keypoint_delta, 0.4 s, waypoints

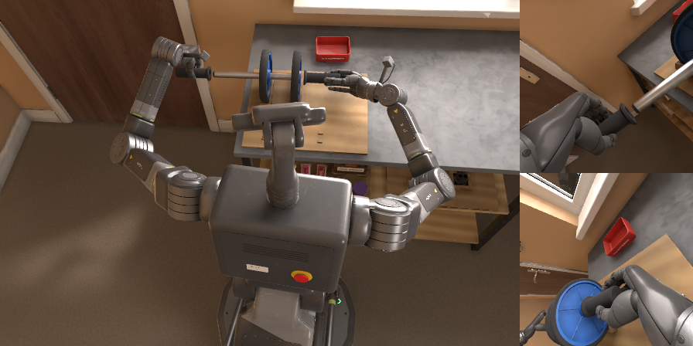R 146 1118 977, -99 0 13, 11 50 86, 26, tips 15 27 124, 21 67 125, 4 67 125, -13 62 122, -28 65 109. L -294 1116 1029, 1 100 0, -17 0 -98, 27, tips 15 -25 124, 21 -67 125, 4 -66 125, -13 -66 122, -27 -63 109. Base. Camera 1967, -6 87 49, 100 7 0

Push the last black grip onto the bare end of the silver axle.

R498499496502508517500493492t501517495i499489497m500492497r500500500l500501500 L660497481499501516494501486t500471490i499516495m501509497r501504499l499499500
